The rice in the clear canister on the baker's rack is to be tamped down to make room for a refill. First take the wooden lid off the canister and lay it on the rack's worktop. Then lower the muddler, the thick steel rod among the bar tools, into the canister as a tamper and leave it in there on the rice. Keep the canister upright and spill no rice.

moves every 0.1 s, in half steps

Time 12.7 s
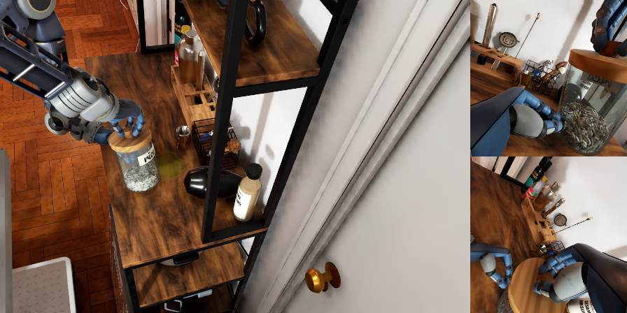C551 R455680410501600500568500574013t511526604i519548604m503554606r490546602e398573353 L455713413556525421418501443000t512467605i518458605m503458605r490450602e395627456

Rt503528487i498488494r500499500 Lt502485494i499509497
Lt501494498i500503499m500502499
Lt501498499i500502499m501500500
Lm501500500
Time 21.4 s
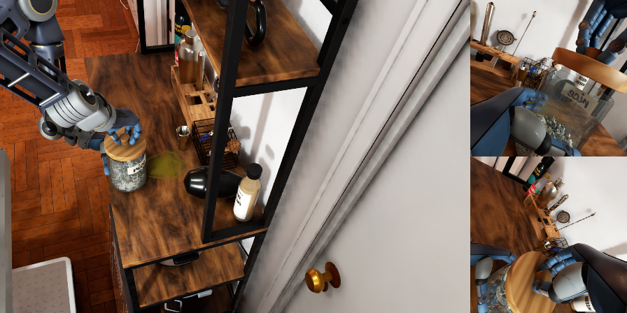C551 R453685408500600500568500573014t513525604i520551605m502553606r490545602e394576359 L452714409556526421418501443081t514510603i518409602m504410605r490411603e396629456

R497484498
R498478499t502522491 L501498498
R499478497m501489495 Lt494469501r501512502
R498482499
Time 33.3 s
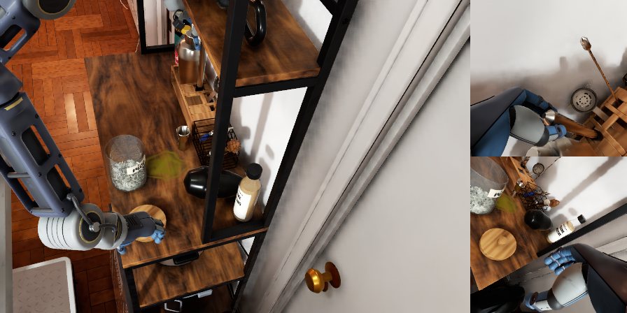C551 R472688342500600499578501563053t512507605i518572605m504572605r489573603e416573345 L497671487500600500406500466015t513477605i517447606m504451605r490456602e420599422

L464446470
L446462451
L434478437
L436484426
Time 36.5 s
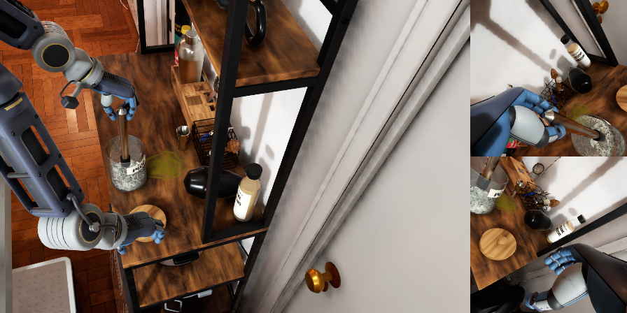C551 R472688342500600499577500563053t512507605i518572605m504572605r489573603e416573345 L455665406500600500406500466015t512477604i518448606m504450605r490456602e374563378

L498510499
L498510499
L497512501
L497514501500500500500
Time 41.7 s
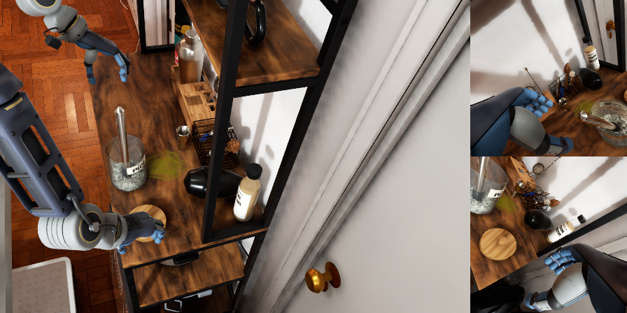C551 R472688342500600499578501563053t512507605i518572605m504572605r489573603e416573345 L442659432509597476406500466055t513495604i518427606m503427605r490427602e350571410

L487486513
hold
L498498499
hold
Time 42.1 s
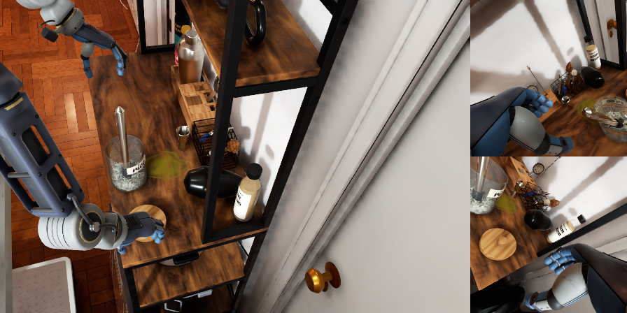C551 R472689342500600499577501563053t512507605i518572605m504572605r489573603e416573345 L441657434508597476406500466055t513495604i518427606m503427605r490427602e348570409

hold
hold
hold
hold
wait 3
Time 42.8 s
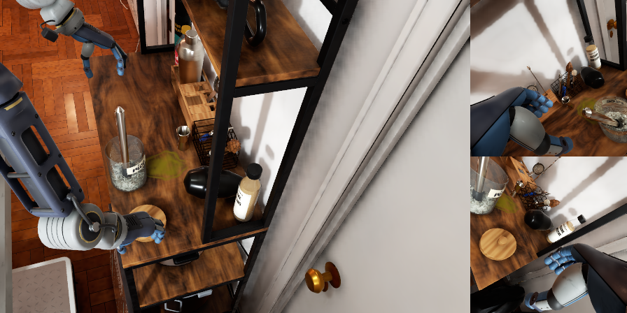C551 R472688342500600499577500563053t512507605i518572605m504572605r489573603e416573345 L441657434509597476406500466055t513495604i518427606m503427605r490427602e348570409

hold
hold
hold
hold
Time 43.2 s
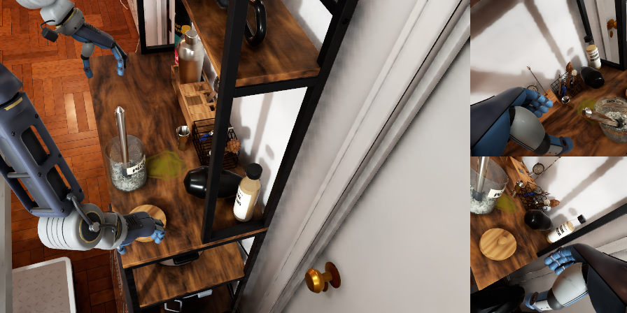C551 R472688342500600499577500563053t512507605i518572605m504572605r489573603e416573345 L441657434509597476406500466055t513495604i518427606m503427605r490427602e348570409

hold
hold
hold
hold
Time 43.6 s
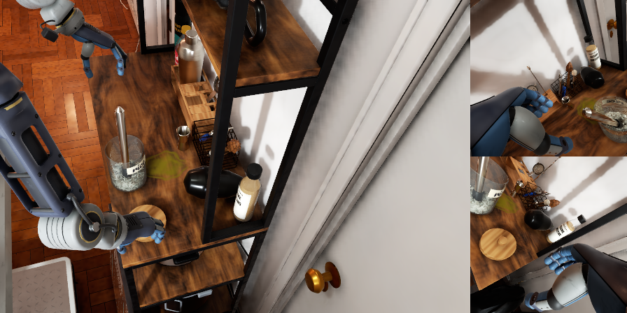C551 R472688342500600499577500563053t512507605i518572605m504572605r489573603e416573345 L441657434509597476406500466055t513495604i518427606m503427605r490427602e348570409

done
